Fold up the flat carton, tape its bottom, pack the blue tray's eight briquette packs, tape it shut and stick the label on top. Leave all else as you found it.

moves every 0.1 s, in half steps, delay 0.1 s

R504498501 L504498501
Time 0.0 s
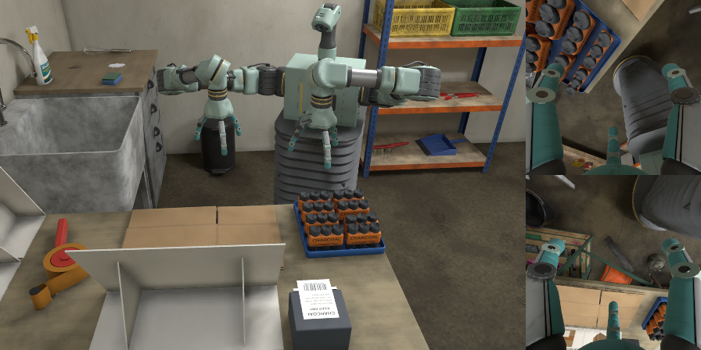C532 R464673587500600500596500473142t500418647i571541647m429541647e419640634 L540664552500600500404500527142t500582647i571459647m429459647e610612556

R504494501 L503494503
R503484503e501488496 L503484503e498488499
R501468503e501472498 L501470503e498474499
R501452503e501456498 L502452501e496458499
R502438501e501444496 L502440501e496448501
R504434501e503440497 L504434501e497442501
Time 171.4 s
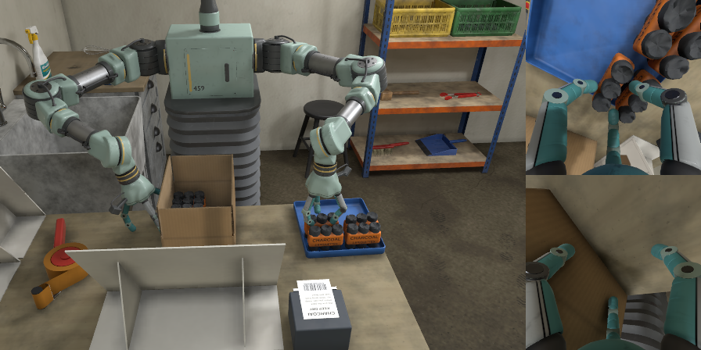C532 R422698510531595502447516584119t500432646i558534647m441534647e348621547 L539691506500600500593500463053t500534646i530483647m470483646e574609563

hold
hold
Rm499500500
hold
Rm499501500 Lm499500501
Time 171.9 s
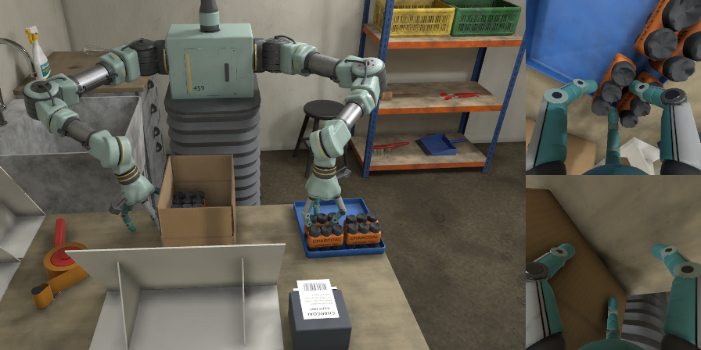C532 R422698510531595502448516584119t500432646i558534647m441533646e348621547 L539693506500600500593500463053t500534646i530483647m470483646e574610563

hold
L499498502t500492500i492504500m507504500
Lt500488500i489506500m511507500
Lt500489500i489506500m511506500
Lt500499499i496503498m503502498
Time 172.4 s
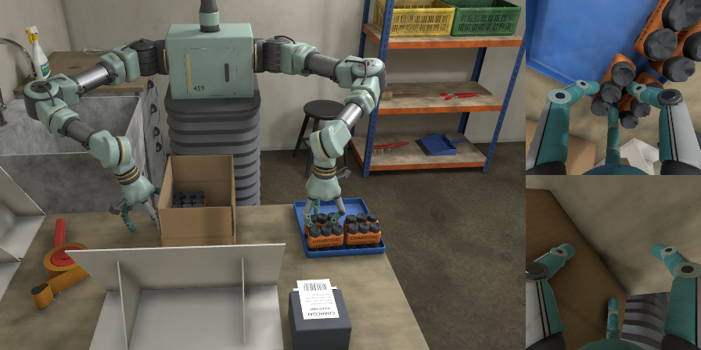C532 R422698510531595502448516584120t500432646i558534647m441534647e348621547 L539693506500600500593500463042t500528647i526485647m475485647e573610563

Lt500496496i490506494m508504495
Lt500490494i483510491m513506492
Li484509492m512505494
Lt500490497i482511493m513503496
L501498503i482512492m511500497
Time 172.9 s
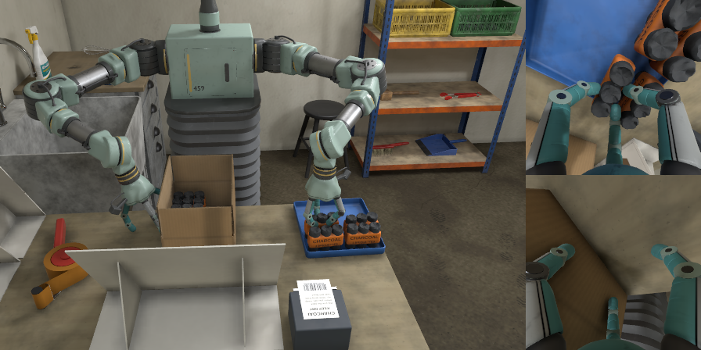C532 R422698510531595502448515584120t500432646i558534647m441534647e348621547 L539693505500600500593500463033t500523644i525485646m480493643e573610563

Li483512493m511498498
hold
Li483513492
Rm501500500
Rm501500500 L499500502t500494498m511497497
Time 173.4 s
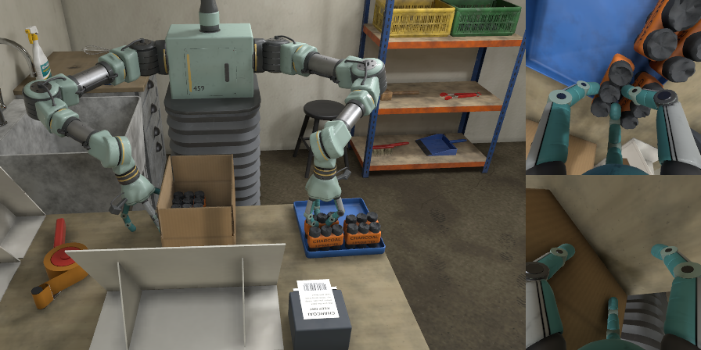C532 R422698510531595502448516584120t500432646i558534647m441534647e348621547 L540693505500600500593500463032t500522644i525484647m481493644e573610563

Rm501500500 L499498502
Rm499500500 L499492502e494496494
L499480502i483514492m511496497e495486496
L499462502500500500500e496476499
L499436502e499464504
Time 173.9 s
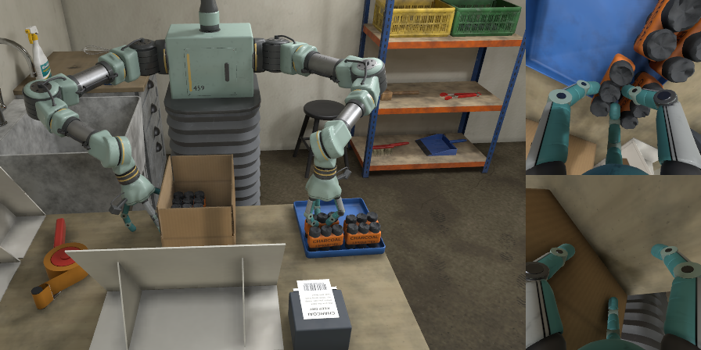C532 R422698510531595502448516584120t500432646i558534647m441534647e348621547 L540693505500600500593500463032t500522645i526485647m482492644e573610563

L499406502t500493497i480510492m509504495e498450506
Rm500499500 L491382501500504500500e492436504
L474368502500514500500
L447370502497530501500
L414382500496548501500i482512492m510499497
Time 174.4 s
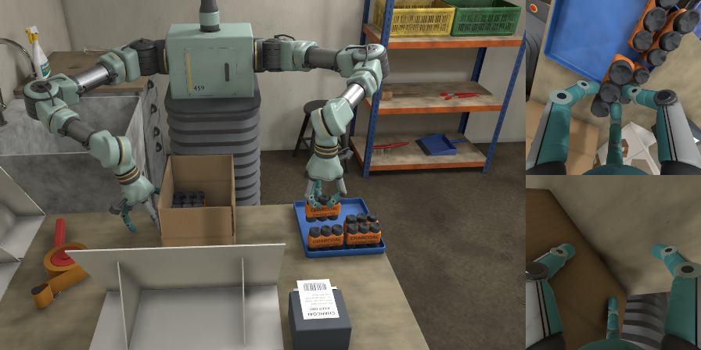C532 R422698510531595502448515584120t500432646i558534647m441534647e348621547 L539675505500600500592500461030t500522644i525485647m482495643e573599565

L387394500493562502500m510498497
L370402499493570502500
L366406500493574502500i483513491
Rm500501500 L363408502493576502500m510497497
L363416503493578502500
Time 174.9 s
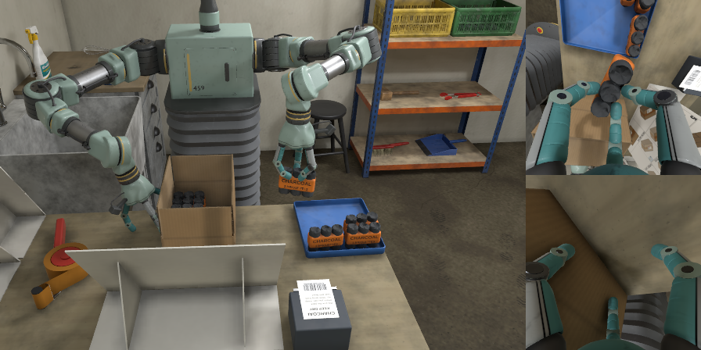C532 R422698510531595502448516584119t500432646i558534647m441534647e348621547 L517653504498600496569498428030t500522644i526485647m483495643e564586561

L357430502493582502500
L353452502491584501500
L345472500491588503500
L343484501491590503500
L339492500491592503500
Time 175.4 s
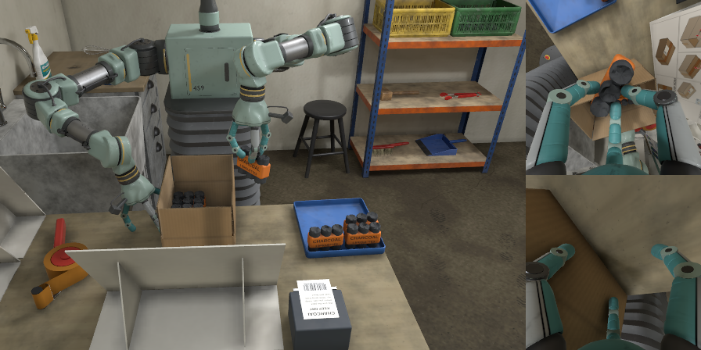C532 R422698510531595502448516584120t500432646i558534647m441534647e348621547 L488640504494600493518494402030t500522644i526485647m483494643e546578553

L349502501491586503500
L366520500492576504500
L400552498494558506500i482513491m510496497
L443594495496536507500
L477628493497518510500
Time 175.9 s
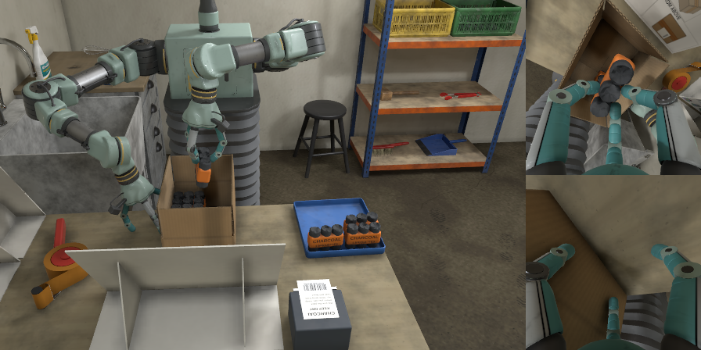C532 R422698510531595502448516584120t500432646i558534647m441534647e348621547 L457643503488599493462489408030t500522644i526485647m483494643e525581545

L498646493497506510500
L504646495
L504636495498500506500
L501622496i480510492m508502497
L499610496
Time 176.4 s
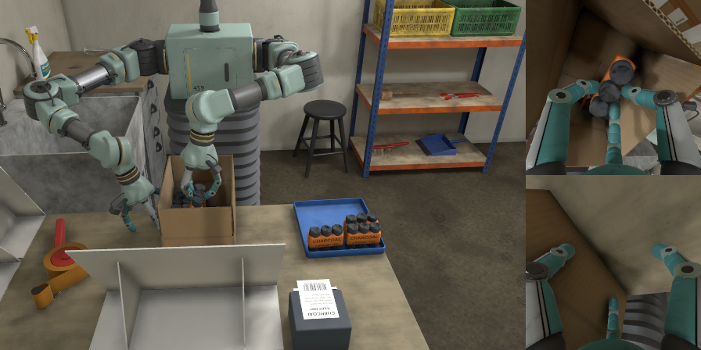C532 R422698510531595502448515584120t500432646i558534647m441534647e348621547 L454671501482598493455485412030t500521644i527486647m484494643e525600540

L494592498499500504500
L488568498i482512492m509500496
L481542500498500506500m510499496
L473522500498500506500
L473508500m510498497
